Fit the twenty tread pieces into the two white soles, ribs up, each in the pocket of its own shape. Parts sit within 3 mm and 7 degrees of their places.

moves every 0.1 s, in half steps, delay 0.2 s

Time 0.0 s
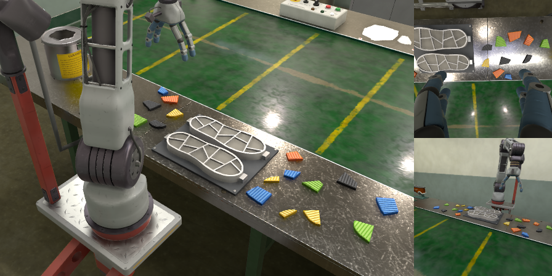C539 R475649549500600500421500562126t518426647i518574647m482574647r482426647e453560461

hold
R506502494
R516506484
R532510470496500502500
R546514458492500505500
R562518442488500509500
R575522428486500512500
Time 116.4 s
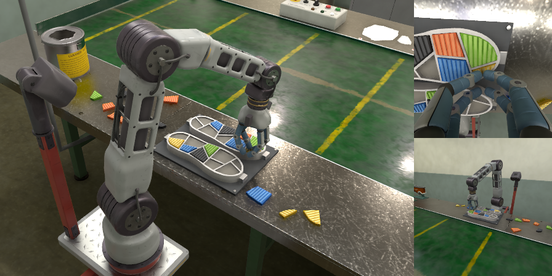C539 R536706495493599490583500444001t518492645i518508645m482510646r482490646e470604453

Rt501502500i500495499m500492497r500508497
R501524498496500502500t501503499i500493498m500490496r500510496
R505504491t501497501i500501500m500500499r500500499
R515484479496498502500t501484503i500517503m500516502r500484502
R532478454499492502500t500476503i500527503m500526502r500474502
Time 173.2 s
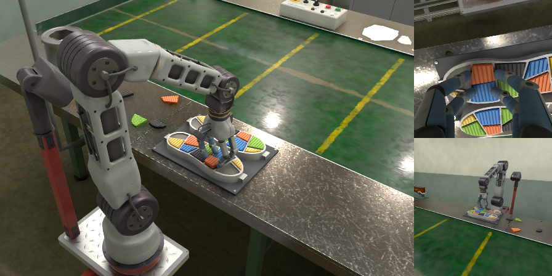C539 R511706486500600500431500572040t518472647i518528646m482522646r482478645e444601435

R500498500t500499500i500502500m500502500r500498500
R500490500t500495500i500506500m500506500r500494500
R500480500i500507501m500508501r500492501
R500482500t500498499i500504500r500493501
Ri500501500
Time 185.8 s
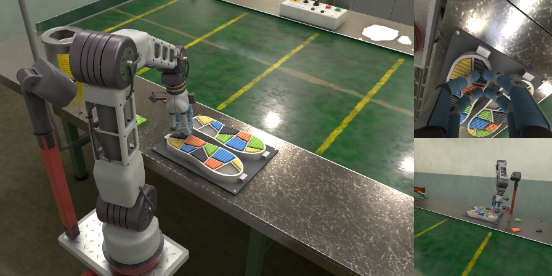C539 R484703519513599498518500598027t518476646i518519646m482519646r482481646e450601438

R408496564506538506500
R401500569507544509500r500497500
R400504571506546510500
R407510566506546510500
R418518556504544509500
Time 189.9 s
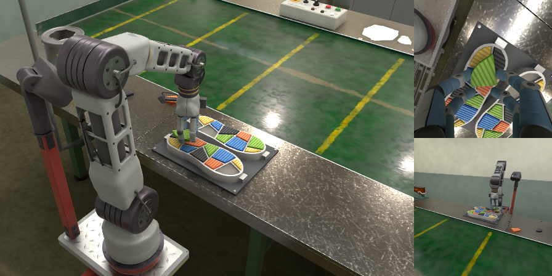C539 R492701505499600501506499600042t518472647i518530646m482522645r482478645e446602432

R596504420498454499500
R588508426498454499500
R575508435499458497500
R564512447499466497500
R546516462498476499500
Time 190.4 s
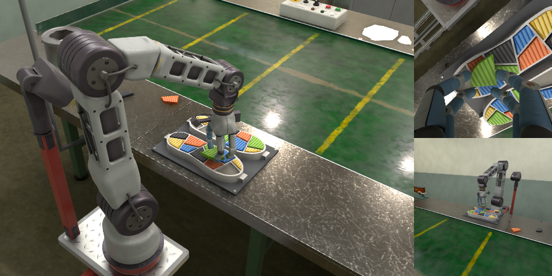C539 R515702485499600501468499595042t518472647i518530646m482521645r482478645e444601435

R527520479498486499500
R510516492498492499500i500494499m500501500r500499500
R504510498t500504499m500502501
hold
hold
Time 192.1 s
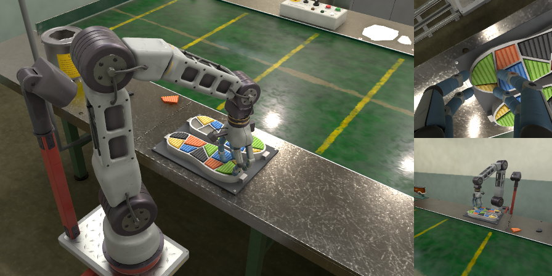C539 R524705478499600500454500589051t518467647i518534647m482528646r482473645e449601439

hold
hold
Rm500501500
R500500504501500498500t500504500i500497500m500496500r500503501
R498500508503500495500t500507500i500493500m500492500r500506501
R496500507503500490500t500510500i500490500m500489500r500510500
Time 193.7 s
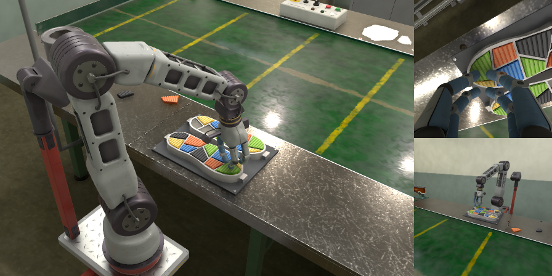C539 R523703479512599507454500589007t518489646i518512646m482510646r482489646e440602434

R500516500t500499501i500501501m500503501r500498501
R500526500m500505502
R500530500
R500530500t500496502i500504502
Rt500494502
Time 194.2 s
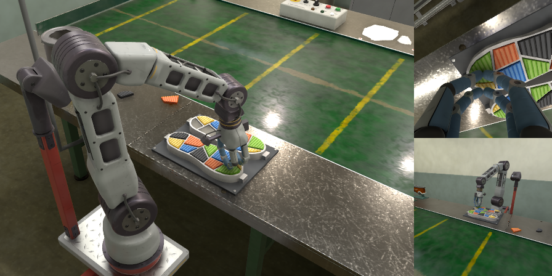C539 R523705479512599507454500589000t518493645i518508645m482509646r482491646e441602435

Rt500493503i500504503
hold
Rm500499499r500501499
R497522501t500496503i500502502m500497499r500503499
R491504507501502498500t500492503i500507502m500502500r500498500
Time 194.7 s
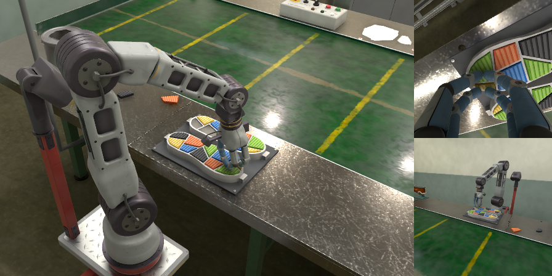C539 R524706479511599506454500589000t518492644i518508644m482510646r482489646e443602435

R484484516501506498500t500483503i500516503m500513501r500487501
R466476533503518499500t500479502i500521502m500520501r500480501
R450478554504534500500t500485500i500516500m500518500r500483500
R432486576507554504500
R419492589509568505500i500504500
R413494595508574507500r500498500
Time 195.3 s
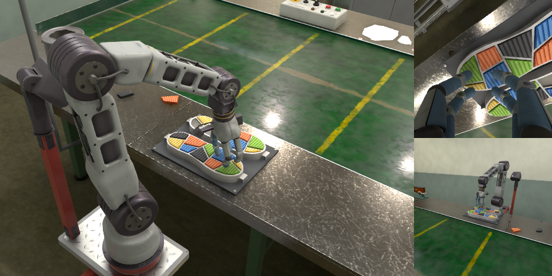C539 R516702488512599505470499595041t518471647i518528647m482528647r482472647e440602431

R410496598507576509500
R410496598507578509500
R410498598508580507500
R410500598508578507500
R410500600507578509500
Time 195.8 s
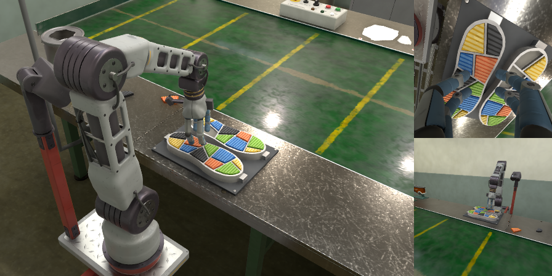C539 R494701511510599504535493594045t518470647i518530647m482531646r482470646e448601433

R409500599507578509500
R409500599505580508500
R410502598505580508500
R410502600505578508500
R411502599504578505500
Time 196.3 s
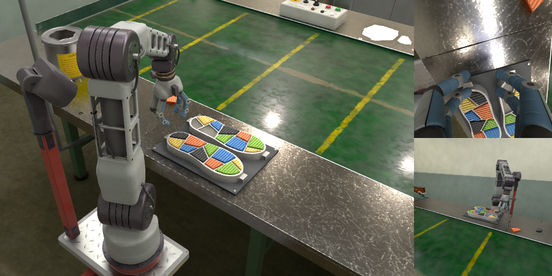C539 R471701536507600503586493550045t518470647i518530647m482531646r482470646e452602451

R410504600504578505500
R410506598503580506500
R410506598503580506500
R411508599501578505500
R412510597501578505500
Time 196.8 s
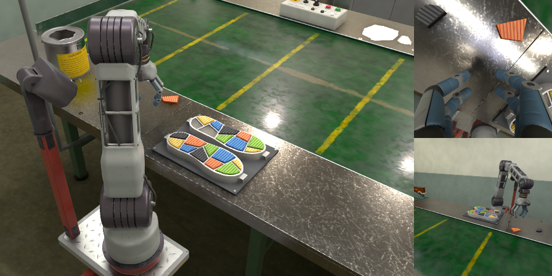C539 R450701559504600502599496491045t518470647i518530647m482531646r482470646e450605469

R418516588501578505500
R425518579501576503500
R443528561501566503500
R459536546501554503500
R481536524501534503500
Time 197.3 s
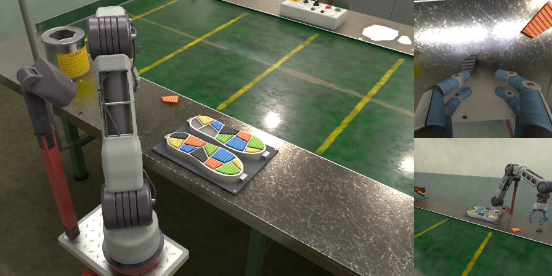C539 R429704582501600500571499430045t518470647i518530647m482531646r482470646e442615492

R492530509500518500500
R499514502502508501500
hold
R501500498
hold
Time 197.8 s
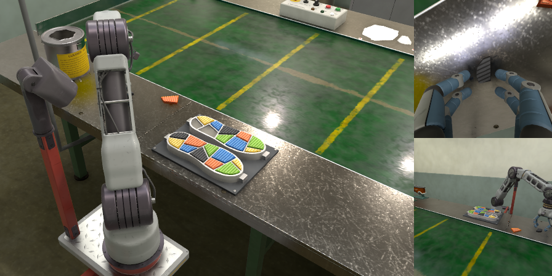C539 R423712588500600500549500413045t518470647i518530647m482531646r482470646e440620500

hold
hold
R500512500t500504500i500496500m500497500r500503500
R499524497t500507500i500493500m500493500r500507500
R499526497t500510500i500490500m500490500r500510500
R499518497t500505500i500495500m500489500r500510500
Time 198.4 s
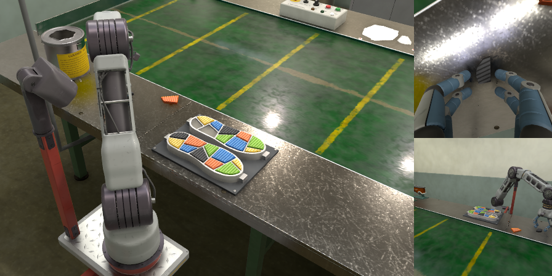C539 R423713588500600500549500413041t518472647i518528647m482529646r482471646e440620500

Rt500505500i500495500m500495500r500505500
Rt500501500i500498500r500501500
Rt500504499i500494499m500497499r500503499
Rt500506498i500492498m500494498r500506498
hold
Ri500491498m500496499r500504499
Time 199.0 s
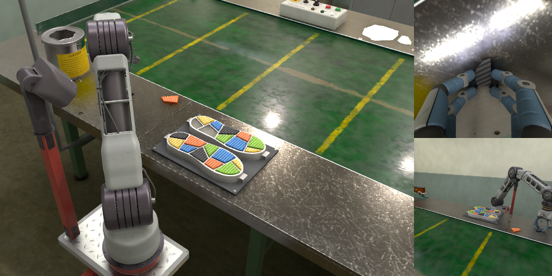C539 R423715587500600500549500413027t518479647i518522646m482518646r482482646e439621500

R500502500i500492498
R500492500
R502478501500498500500
R511458493500492500500
R526444480500480500500m500501500
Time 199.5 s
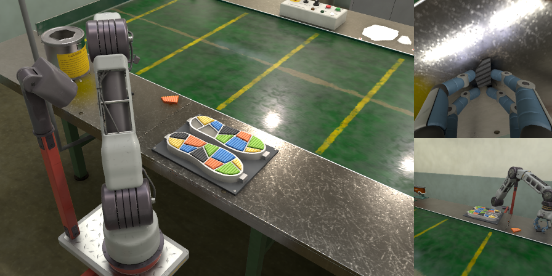C539 R423715587500600500549500413025t518480646i518521646m482513645r482487644e439621500

R551444461500466500500
R578458439500454500500
R599472424499446502500
R606480419500442500500
R607488417498440499500
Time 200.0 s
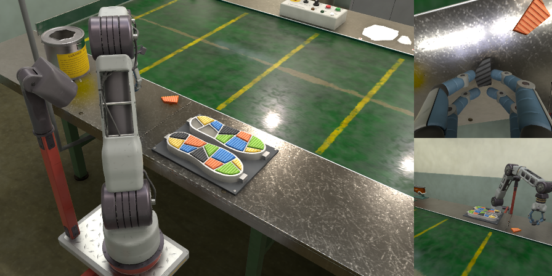C539 R435703578500600501570501429025t518480646i518521646m482514645r482487644e444614490

R606492414498440499500
R608496415498440499500
R607498417500440500500
R607500417500440500500
R607500417498440499500
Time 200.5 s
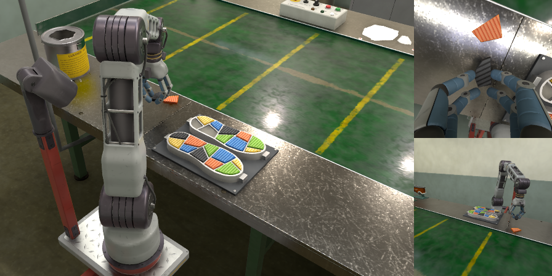C539 R465701555499600500598501478025t518480646i518521646m482514645r482487644e454605467

R603502419499440497500
R596504424499438497500
R583506435498444499500
R568510447498454499500
R550516462500468500500
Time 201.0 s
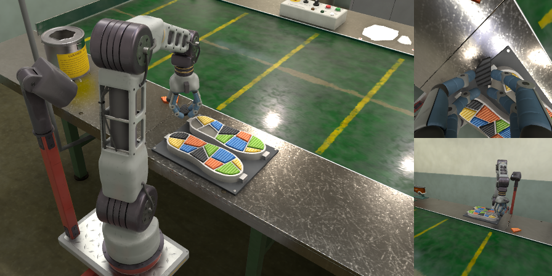C539 R490701535500600500596500529025t518480646i518521646m482514645r482487644e457602454

R529520478500480500500
R512520491498490499500
hold
R500502500
hold
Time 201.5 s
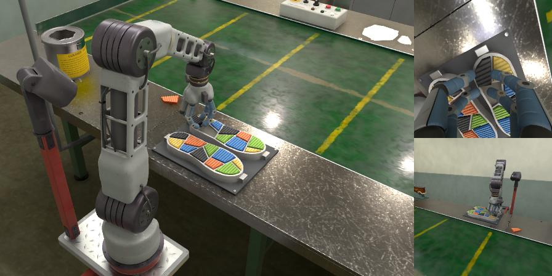C539 R497705529500600500590500545025t518480646i518521646m482514645r482487644e458602454

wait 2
R500502500t500502499i500496499
R500504500t500501500i500499500
R500504500500502500500t500499500i500501500m500501500r500499500
hold
Rt500499500i500502500m500502500r500498500
R500498500i500503500m500502500r500498500
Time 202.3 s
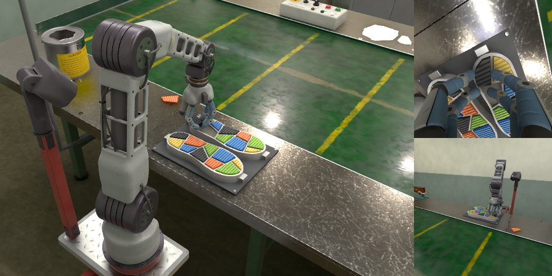C539 R497706529500600500590500544027t518478647i518521646m482515645r482486645e458602454

R500490500t500496499i500507500m500505500r500495500
R500480500
R500482500t500498500i500503500m500506501r500493501
Ri500499501m500506502r500493502
Rt500500501
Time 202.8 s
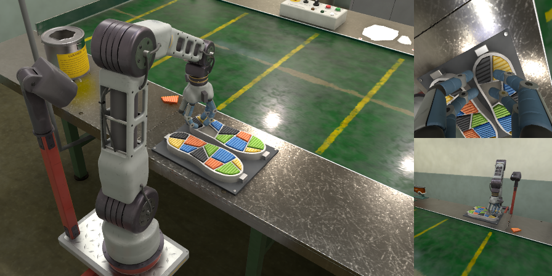C539 R497704529500600500590500544036t518475646i518527646m482519645r482482645e458602453

Rm500503501r500496501
Rm500502500
R502500501498500499500t500504500i500497500m500497500r500503500
R504500500493500496500t500507500i500493500m500493500r500507500
R503500502490500494500t500510500i500490500m500489500r500511500
R502500501490500494500t500511500i500489500m500489500r500511500
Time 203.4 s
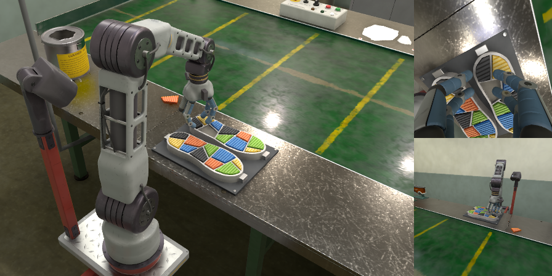C539 R497703529500600499590500544034t518475647i518525647m482525646r482475646e458602453

R501498503490500494500t500506500i500494500m500495500r500505500
R499498502487500495500t500504500i500494500m500496500r500505500
R499500502489500496500t500507497i500490496m500491497r500509497
R500502500t500502500i500498500m500499500r500501500
Ri500500501m500500501r500500501
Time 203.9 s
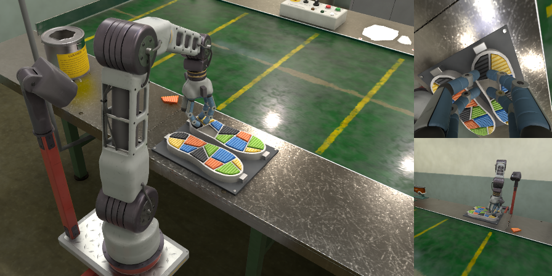C539 R498703529505599490590500544010t518487647i518514647m482513647r482487647e459603457

R500502500i500503501
R500508500t500499500i500501500
R500518500
R500526500
R500530500
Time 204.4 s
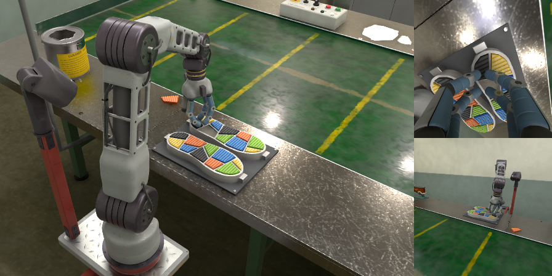C539 R498703529506599487590500544005t518489647i518511646m482511647r482489647e459603459

R500530500
hold
Rt501498501i500501501m500498499r500501499
Rt501503499i500495498m500492496r500508496
Rt501507497i500489495m500486493r500514493
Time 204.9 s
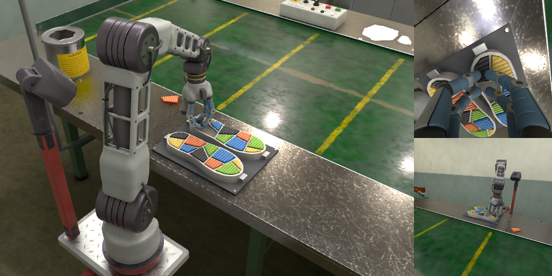C539 R498706530505599489590500544005t518490645i518511645m482511647r482489647e460603459

R500522500t501509497i500486495m500485493r500515493
R498500508t501497501i500501500m500499498r500501498
R491480520t500476505i500524505m500522503r500478503
R476474544499506497500t500465504i500538504m500537503r500463503
R465480567503510499500t500469502i500535502m500535502r500464502
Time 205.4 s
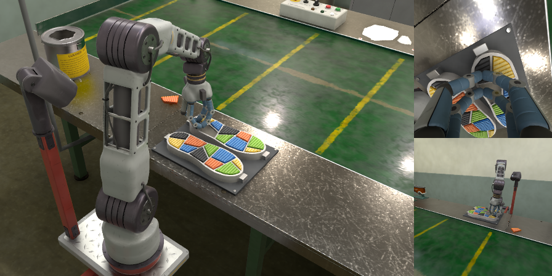C539 R497706530505599489590501544000t518492643i518505643m482506644r482494644e460603459

R452492590506514501500
R442496605508516502500
R437500614510518503500i500503500
R437506614510520503500r500499500
R441510607510520503500m500501500
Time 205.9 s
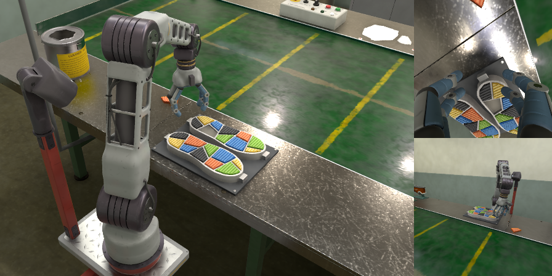C539 R488702548504599491593499536073t518455647i518544646m482544647r482456647e460606469

R446516596510518503500
R459528573510516503500
R473540549508512502500
R487540525506508501500
R495530509503504502500
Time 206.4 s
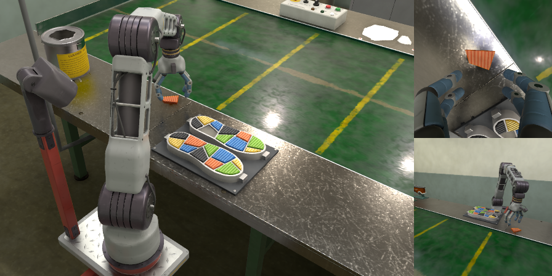C539 R474705573501600498598500520074t518455647i518545647m482545647r482455647e459612487

R500516500502502501500
R501506498
hold
R500500500
hold
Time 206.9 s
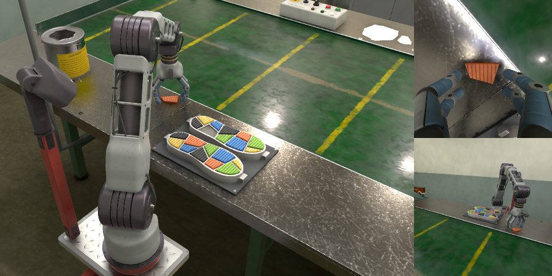C539 R472712577500600500599500516074t518455647i518545647m482545647r482455647e459614490

hold
R500512500t500503500i500497500m500497500r500503500
R498522499t500507500i500493500m500493500r500507500
R499524497t500510500i500490500m500490500r500510500
R499516497t500506500i500494500m500494500r500506500
Rt500504499i500494499m500494499r500506499
Rt500506499i500491499m500491499r500510499
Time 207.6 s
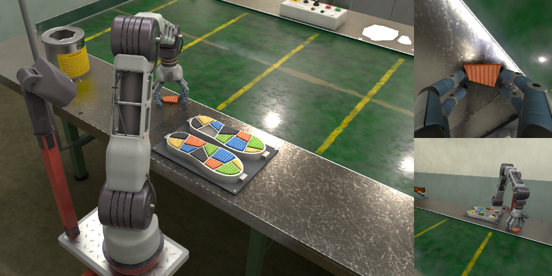C539 R472715576500600500599500516062t518461647i518539647m482539647r482461647e459615491

Ri500491499m500491499
Rt500506499i500490499m500493499
Rt500507499i500489499m500495499r500502500
R500496500r500503500
R500484500499496502500m500498500
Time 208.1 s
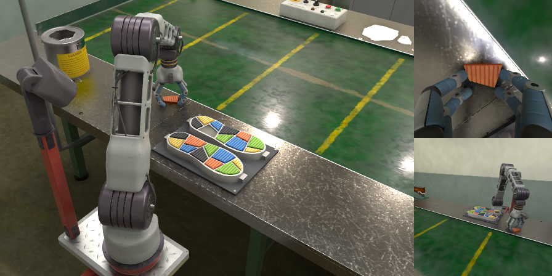C539 R472716576500600501599500516055t518465646i518536646m482529646r482471646e459615491

R502466497500484500500t500506499i500490499
R509450489500466500500
R523446469500440500500i500491499m500501500
R543454447499418502500t500505499i500492499r500499500
R557466427500402500500m500502501r500498500
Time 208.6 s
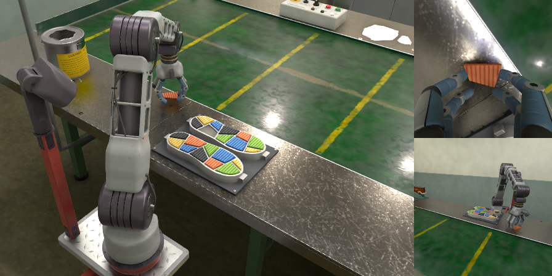C539 R472710575500600500596500527054t518466646i518535646m482526645r482474646e458613488

R566478416500396500500m500502501
R568488408498394499500i500491499m500501500r500499500
R571494407498394499500m500499500r500501500
R570496409498394499500
R569498411500394500500
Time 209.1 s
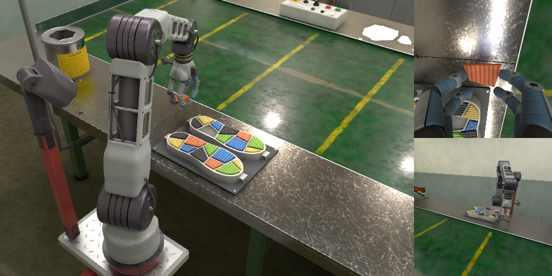C539 R488702555500600500537500593054t518465646i518535647m482527646r482472646e461606469

R564502415500394500500
R558504425498394499500
R548506438498402499500
R539510449498418499500
R527514462498442499500
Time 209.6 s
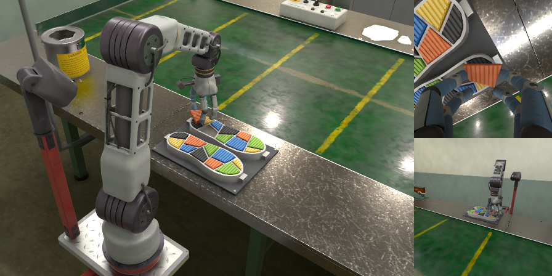C539 R503702536500600501457499590054t518465646i518535647m482527646r482473646e461603459

R515516479498464499500
R507514492500482500500
hold
hold
hold
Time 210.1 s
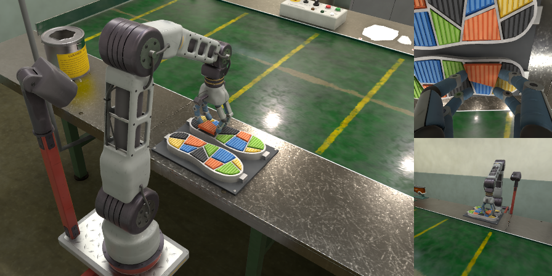C539 R509705527500600500421500561054t518465646i518535647m482527646r482473646e462603456

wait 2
R499502502t500503500i500496500
R499504502t500501500i500499500
Rt500499500i500501500m500501500r500499500
hold
R500502500t500499500i500501500m500502500r500498500
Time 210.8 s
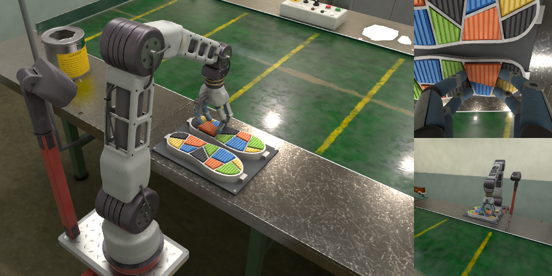C539 R509706527500600500421500561055t518465647i518536647m482527646r482473646e462603456

R500500500t500499500i500502500m500502500r500498500
R500490500t500495500i500506500m500506500r500494500
R500480500t500493500i500509500m500511501r500489501
Rt500496500i500506500m500511501r500489501
R500494500t500499500i500501500
